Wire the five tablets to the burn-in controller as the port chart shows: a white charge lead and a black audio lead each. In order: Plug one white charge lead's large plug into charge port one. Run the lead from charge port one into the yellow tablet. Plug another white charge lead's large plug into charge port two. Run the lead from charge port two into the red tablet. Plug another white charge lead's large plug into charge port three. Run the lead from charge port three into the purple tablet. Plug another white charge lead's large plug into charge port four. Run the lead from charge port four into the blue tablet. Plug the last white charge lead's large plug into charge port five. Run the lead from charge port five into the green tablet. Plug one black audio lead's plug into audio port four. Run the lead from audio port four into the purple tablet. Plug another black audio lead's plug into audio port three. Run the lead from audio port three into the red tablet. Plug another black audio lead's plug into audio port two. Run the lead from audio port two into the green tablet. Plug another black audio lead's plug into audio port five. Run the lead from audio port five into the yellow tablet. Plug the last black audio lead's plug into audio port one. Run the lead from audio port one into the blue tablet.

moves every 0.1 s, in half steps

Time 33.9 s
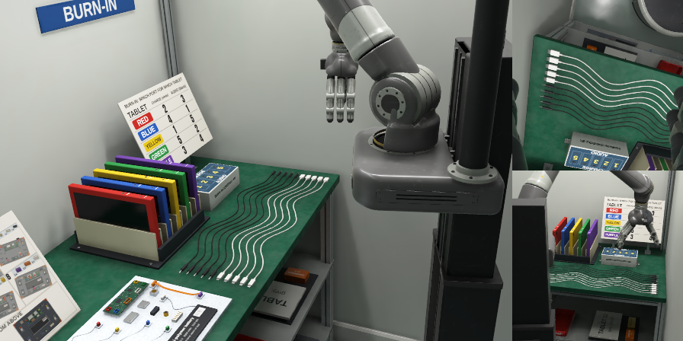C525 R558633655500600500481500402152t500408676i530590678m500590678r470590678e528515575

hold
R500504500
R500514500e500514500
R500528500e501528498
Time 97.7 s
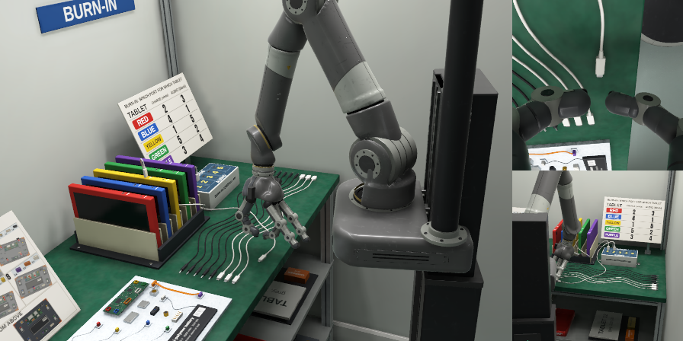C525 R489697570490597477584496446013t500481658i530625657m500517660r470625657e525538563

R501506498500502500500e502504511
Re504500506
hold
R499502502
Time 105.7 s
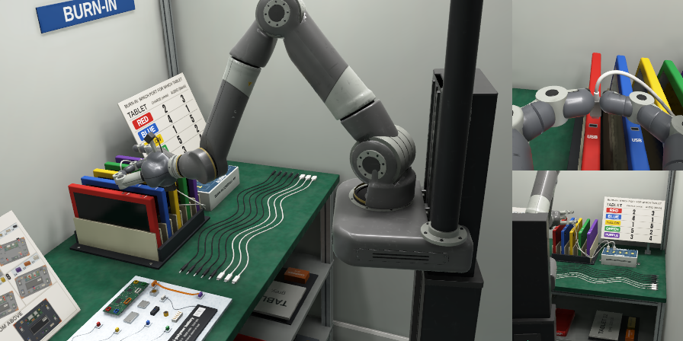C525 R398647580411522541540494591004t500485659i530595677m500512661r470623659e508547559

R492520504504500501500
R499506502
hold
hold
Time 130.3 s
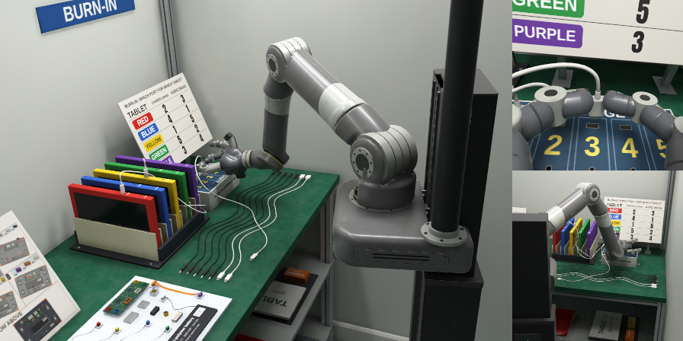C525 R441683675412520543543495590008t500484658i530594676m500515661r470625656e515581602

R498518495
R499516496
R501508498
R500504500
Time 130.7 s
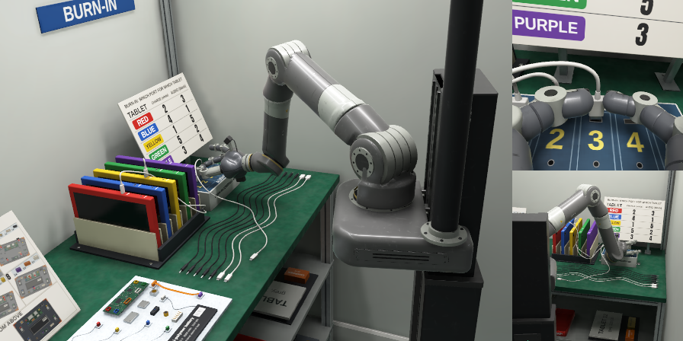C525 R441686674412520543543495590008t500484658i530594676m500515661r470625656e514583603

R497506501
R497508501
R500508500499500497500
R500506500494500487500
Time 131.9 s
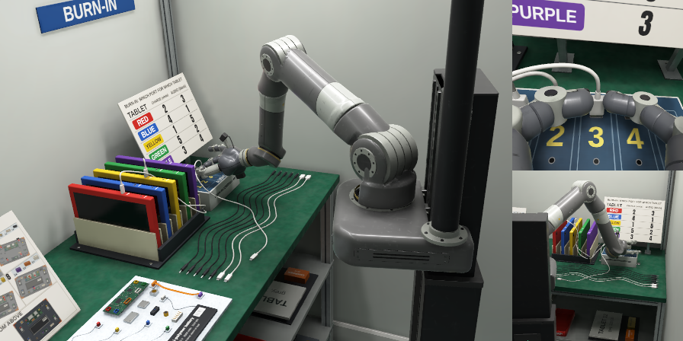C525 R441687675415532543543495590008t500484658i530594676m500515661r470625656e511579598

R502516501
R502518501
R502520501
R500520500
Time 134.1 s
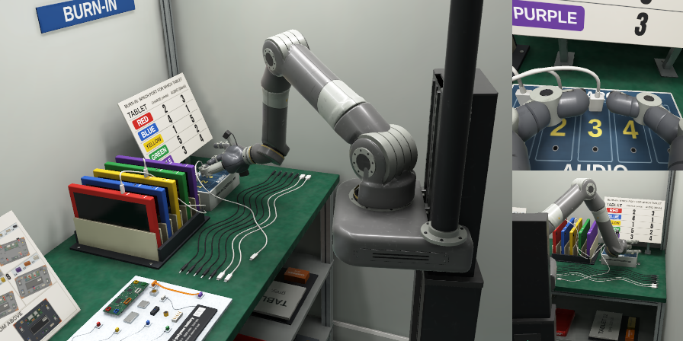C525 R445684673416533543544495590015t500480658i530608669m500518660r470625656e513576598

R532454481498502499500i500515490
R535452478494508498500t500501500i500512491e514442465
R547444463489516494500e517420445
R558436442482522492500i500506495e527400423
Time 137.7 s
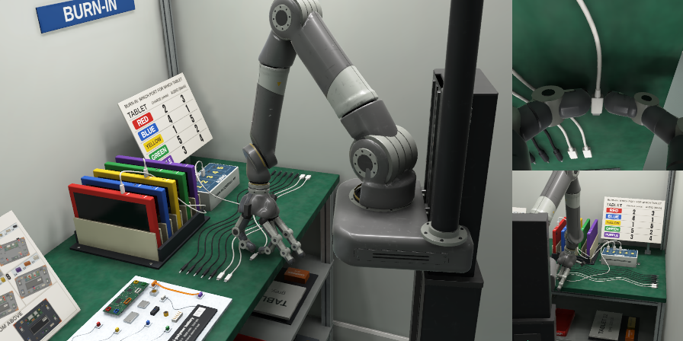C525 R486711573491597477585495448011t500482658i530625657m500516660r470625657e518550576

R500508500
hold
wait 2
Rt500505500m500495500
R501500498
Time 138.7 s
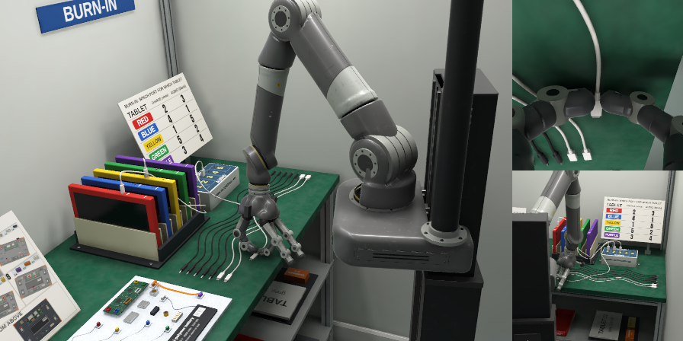C525 R486712573492597477585495447004t500485659i530625657m500513662r470624657e517550577

R498488499496500494500t500506495i500493506m500489492r500493506
R500476500i500492506r500492506
R500470500499500497500i500492506m500489494r500492506
R500470500i500492506r500492506
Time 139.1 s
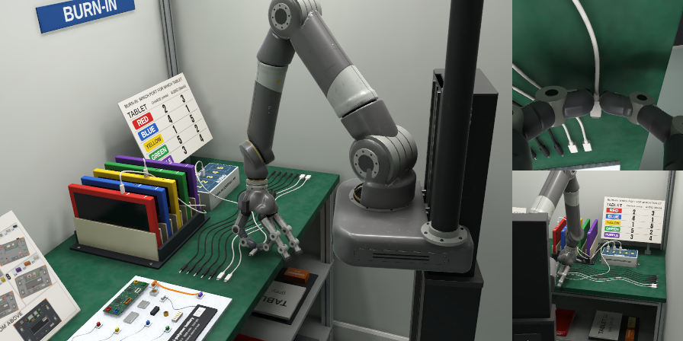C525 R486707573494597475584491447004t500484658i530616664m500512660r470615664e518548573

R498482499i500492505r500492505
R500494500i500492505r500492505
Ri500492505r500492505
Ri500492505r500492505
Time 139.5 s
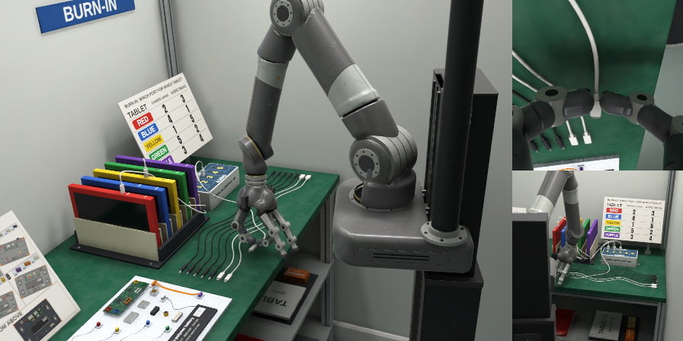C525 R486705573495597474584491447004t500484658i530607670m500512660r470606670e519546571

R500498500500498500500t500509495i500492504m500487493r500492505
R498484506503488499500t500513492i500492504m500481488r500493504
R495466513504478499500i500494503
R487452525510466501500i500496502m500480488r500497501
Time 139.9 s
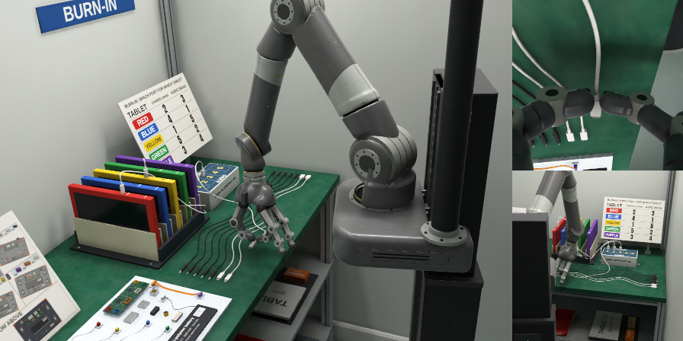C525 R485701575497597476589491455004t500485659i530598675m500512660r470598675e519544568

R480444540514456503500
R474438550520452505500
R468436555525452509500t500514491i500499501r500498501
R466434554529454514500e540470463
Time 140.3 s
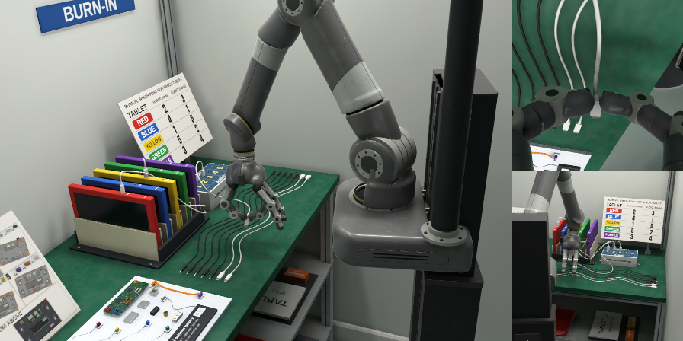C525 R480688585499599490599500488004t500485659i530596676m500512660r470596676e524537558

R464434555530456517500
R464432555534458518500
R459432551535462521500
R458432547536466523500
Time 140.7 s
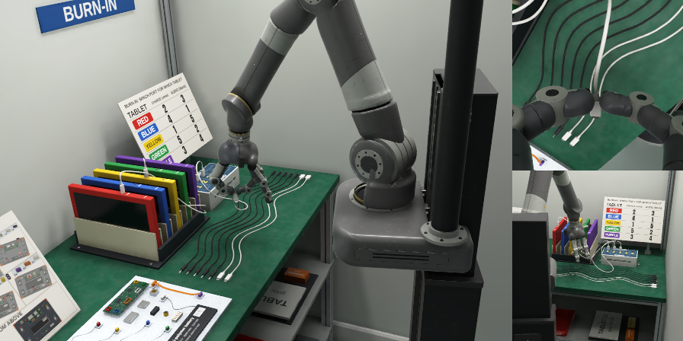C525 R471673598484598512597513522004t500485659i530595676m500512661r470594677e534531550

R458434547538466526500
R456434546539468528500
R455436544539472528500
R449436542540474531500
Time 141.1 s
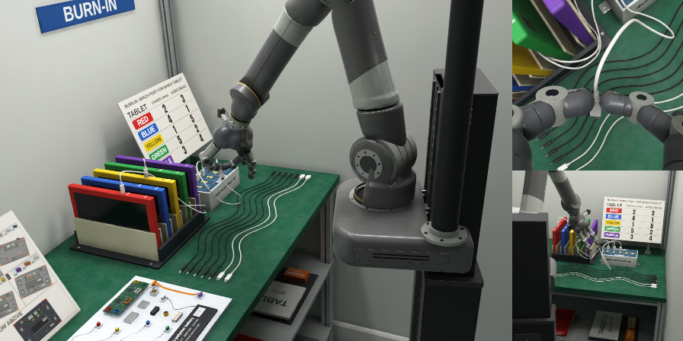C525 R462660608463588530586520547004t500485659i530595676m500512661r470594677e542527544

R448438541540474531500
R445442542540474531500
R439448540542474532500
R433458540542474532500
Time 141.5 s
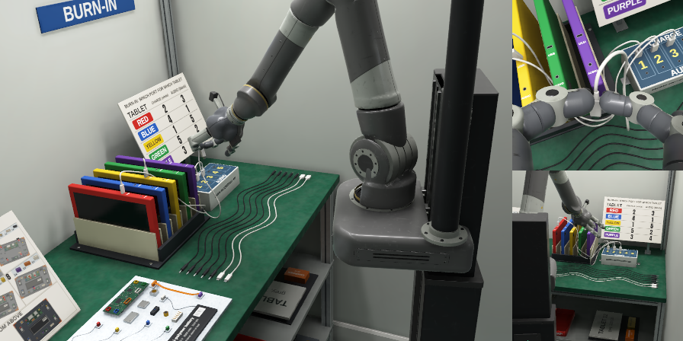C525 R447644618435562545567518572004t500485659i530595676m500512661r470594677e543528546

R427468540542474532500
R420490542540474531500
R416514541537474528500
R427540534531480521500
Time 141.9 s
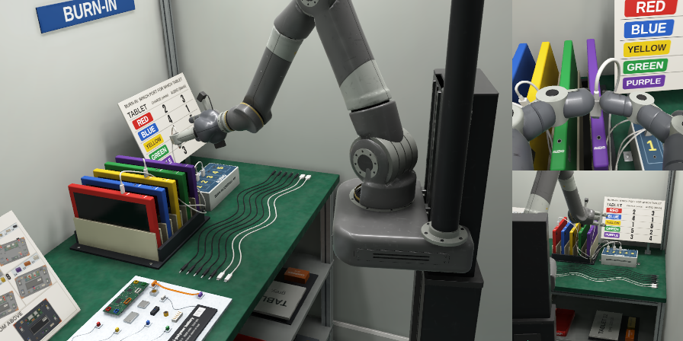C525 R429640627416532543547506588004t500485659i530595676m500512661r470594677e531536562

R444552527521488514500
R462548517511492510500
R477538511506496506500
R489524507
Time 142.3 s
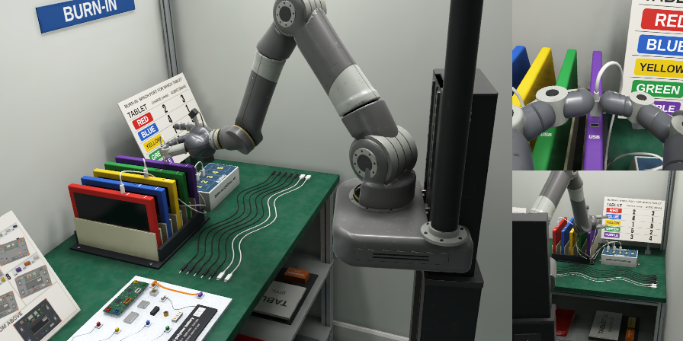C525 R420649631411521540541498591004t500485659i530595676m500512661r470594677e520548576

hold
R501500498
R503500499500500500500
hold
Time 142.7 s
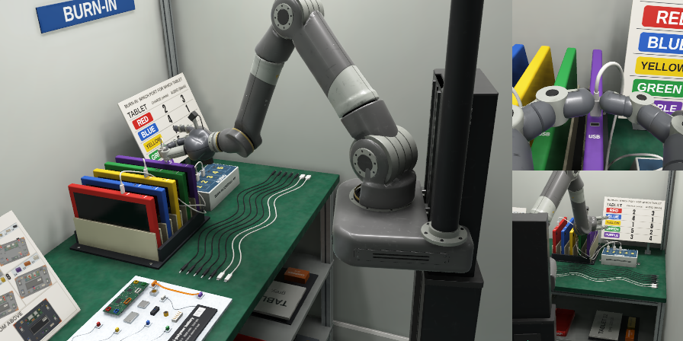C525 R419650631411521540541498591004t500485659i530595676m500512661r470594677e519549576

hold
hold
R500510500499500502500
R502516501
R499514502499500502500
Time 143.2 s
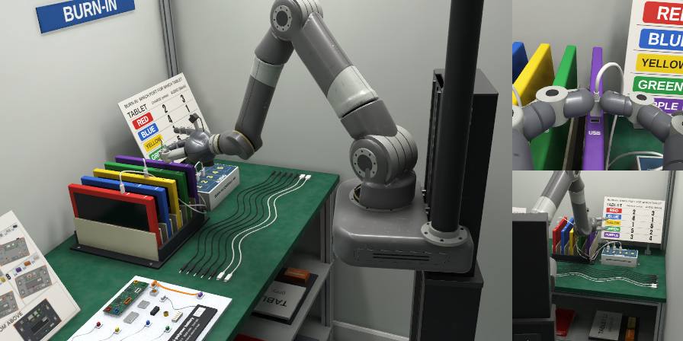C525 R420652631411520540541499591004t500485659i530595676m500512661r470594677e519550578

R500508500
R500506500
R499506502
R499508502
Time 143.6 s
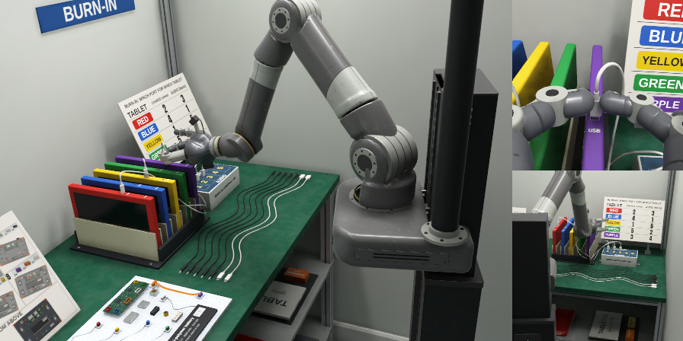C525 R419653631410520540541499591004t500485659i530595676m500512661r470594677e518552579

R500510500
hold
R500508500498500499500
hold
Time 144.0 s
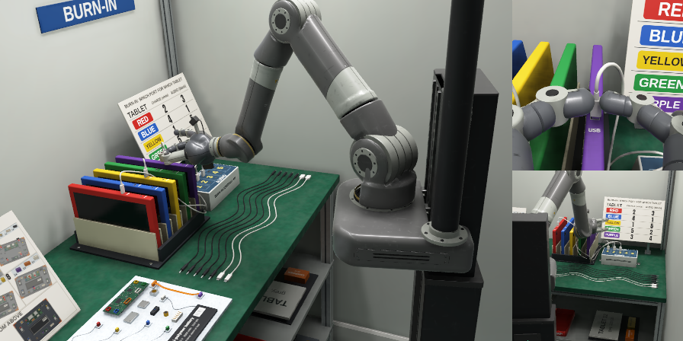C525 R419654632410519540541500591004t500485659i530595676m500512661r470594677e518552579

hold
hold
R500512500e490506499
R500516500
R500518500
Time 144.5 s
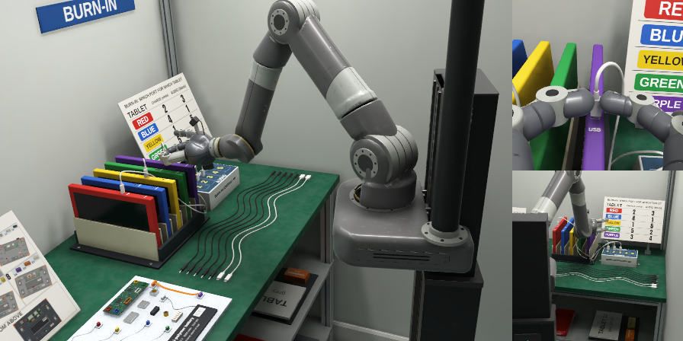C525 R419654631410519540540500591004t500485659i530595676m500512661r470594677e517553579

R502518501
hold
R502516501
hold
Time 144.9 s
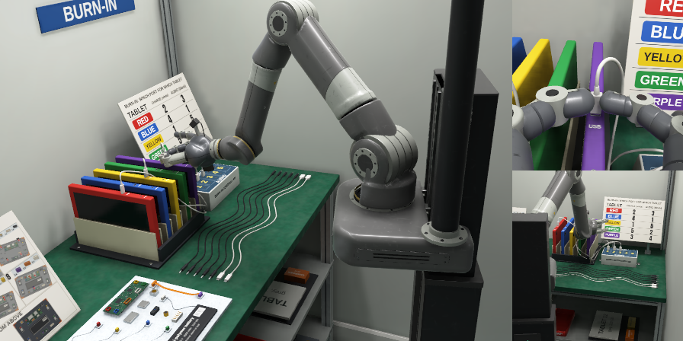C525 R419656631410519540540500591004t500485659i530595676m500512661r470594677e516553580

hold
hold
hold
hold
Rt500514490i500499500m500481489
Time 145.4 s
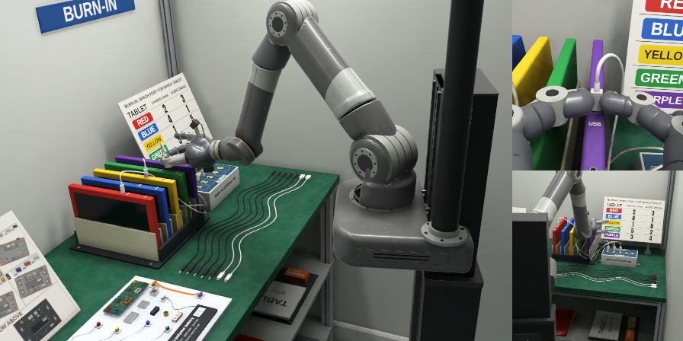C525 R419656631410520540540500591004t500485659i530595676m500512661r470594677e516554580

R500500500500500500500
hold
hold
hold
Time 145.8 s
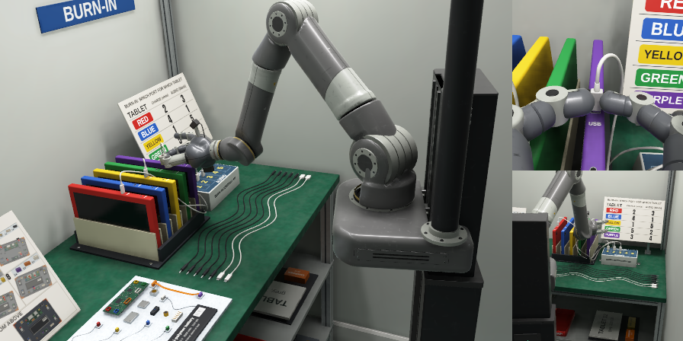C525 R419656631410520540540500591004t500485659i530594676m500512661r470594677e516554580

Rt500512492m500483491
Rt500505497m500493497
R500502500t500499500m500501500
Rt500498500m500502500
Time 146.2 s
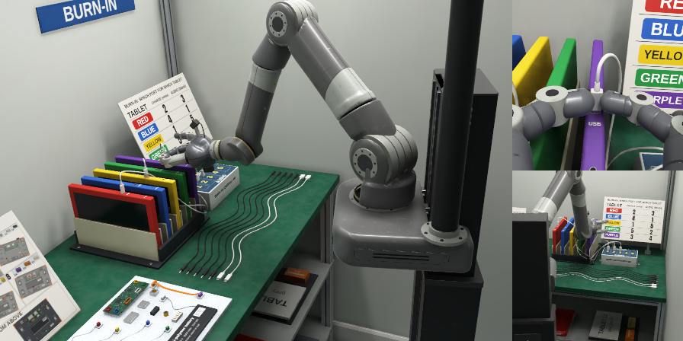C525 R419656631410519540540500591004t500485659i530594676m500512661r470594677e516554580

Rt500496500m500504500
Rt500495500i500506497m500505500r500506497
Rt500497499i500516491m500503499r500517491
Ri500517491r500520488
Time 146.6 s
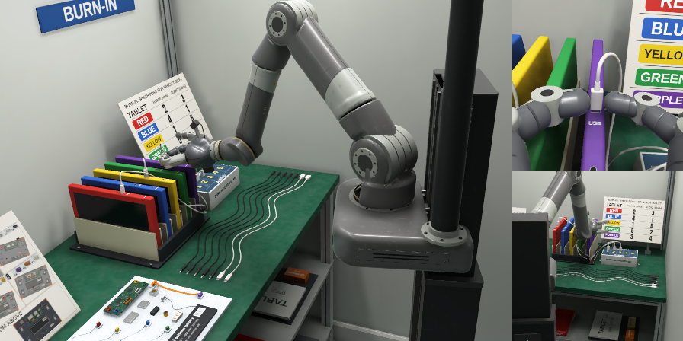C525 R419657631410520540540500591012t500481658i530599674m500516661r470600674e516554580

Ri500516490r500519487
Ri500514491r500514489
R500498500499500497500t500501500i500512491r500511492
R498496499495500485500i500510492
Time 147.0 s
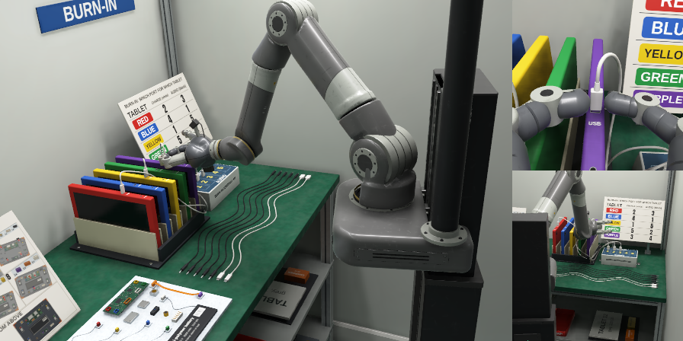C525 R419657632411522540541500591012t500481658i530620661m500516660r470622659e516553580

R497494501489500471500r500504497e506454441
R496490501486502461500
R494490500485502459500
R497492501484502461500
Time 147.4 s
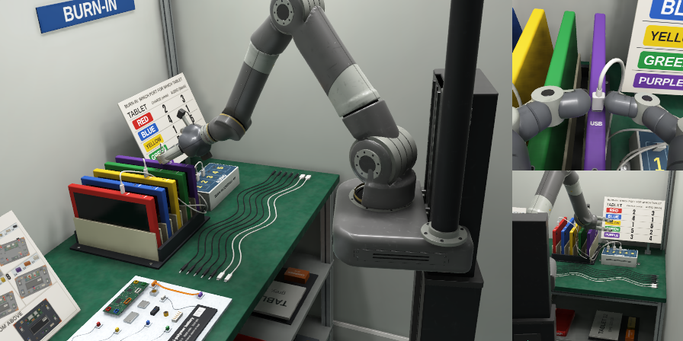C525 R418656632421549536541499591012t500482658i530624657m500516660r470625657e519544568

R497494501485502463500
R496496501487502464500
R497496501488502468500
R500498506490502473500
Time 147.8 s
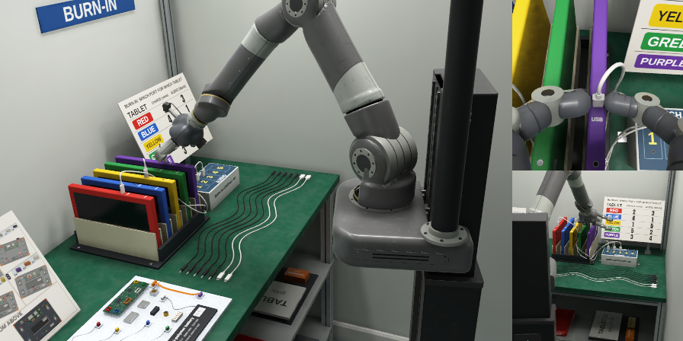C525 R418655631434568532542497591012t500482658i530624657m500517660r470625657e526542570

R500496506493500478500
R497494503493500478500
R495496502489500471500e504528542
R493498502485502465500
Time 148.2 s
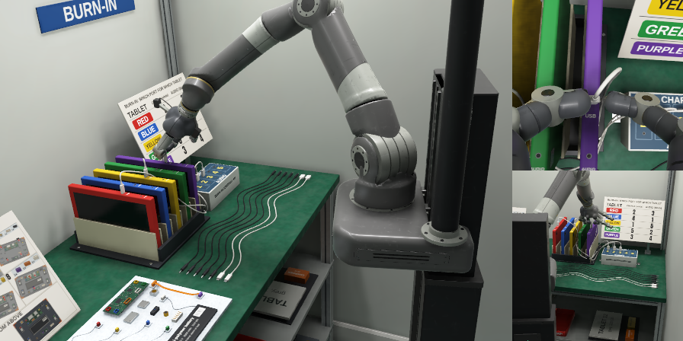C525 R418654633451583527542495591012t500482658i530624657m500517660r470625657e532547582

R493500495488500473500e471520511
Re482508498
R501500498499500497500
hold
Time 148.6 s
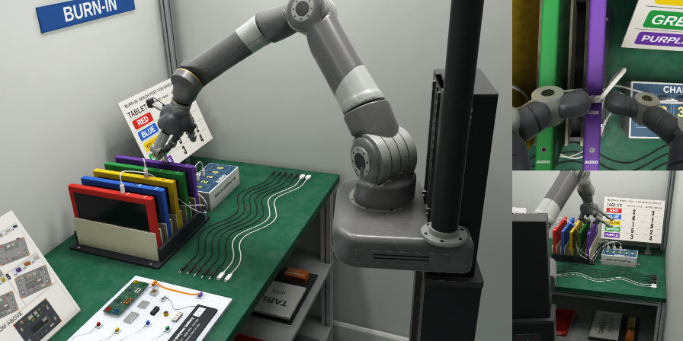C525 R418654633459588524541495591012t500482658i530624657m500517660r470625657e528550584

Rt500501500m500498500
Rt500505500m500495500
hold
Rm500495500
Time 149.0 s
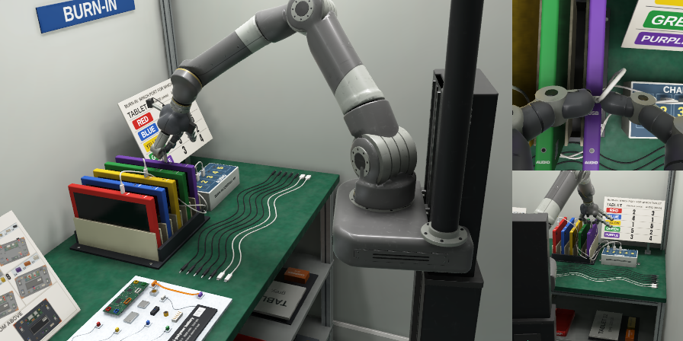C525 R417654633459588524541495591005t500485658i530624657m500513660r470625657e528550584

Rt500504500m500495500
Rt500502498i500499501m500493496r500499501
Rt500509495i500493506m500484491r500495504
Rt500514491m500477484r500493506
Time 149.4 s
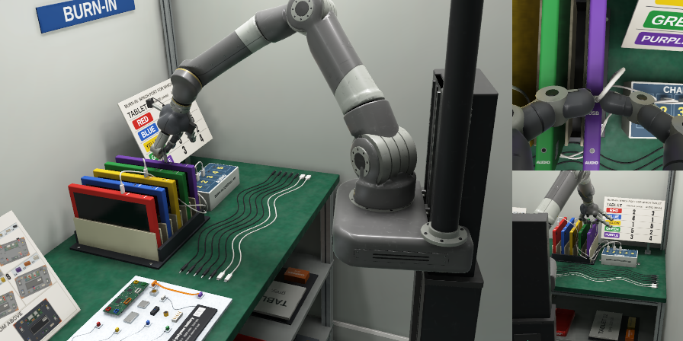C525 R417654633459588524541495591004t500485658i530621660m500512661r470622659e528550584

Rt500515491i500492506m500476484r500493506
Ri500492506r500492506
Ri500492506r500492506
Ri500492505r500492506
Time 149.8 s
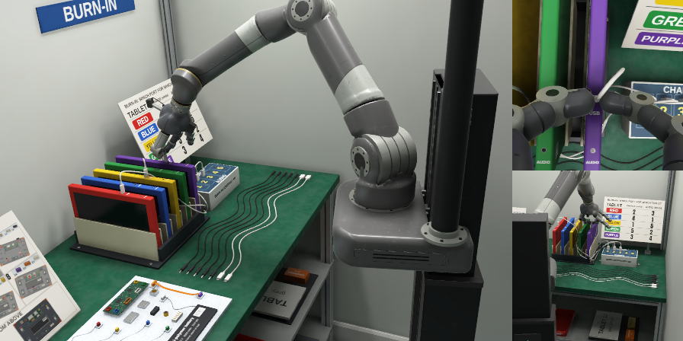C525 R417654632459588524541495591004t500485659i530612667m500512661r470613667e528550584

Ri500492505r500492505
R500504500i500492505r500492505
R500510500i500492505r500495503
R501514498i500492505r500494503
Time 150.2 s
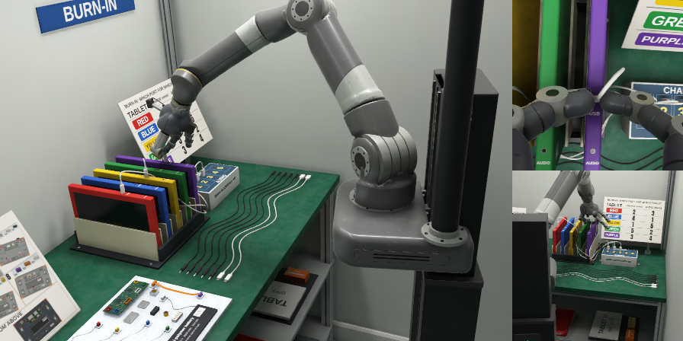C525 R417654632459588524541495591004t500485659i530603673m500512661r470605672e528550584

R502518501
R502522501
R502522501r500495502
R504524501
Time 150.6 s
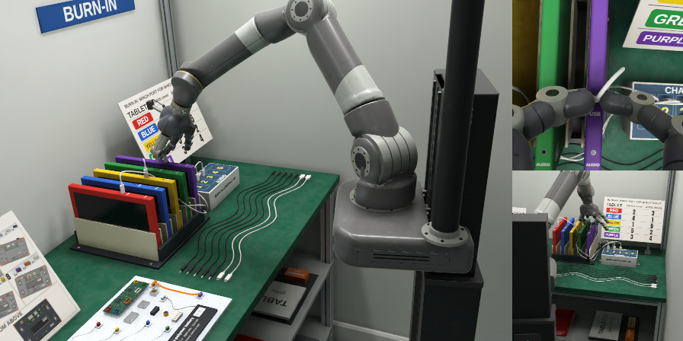C525 R417656632458588524541495591004t500485658i530598675m500512661r470599674e528550584

R502522501r500495502
R502514501
R501504503
R499500502
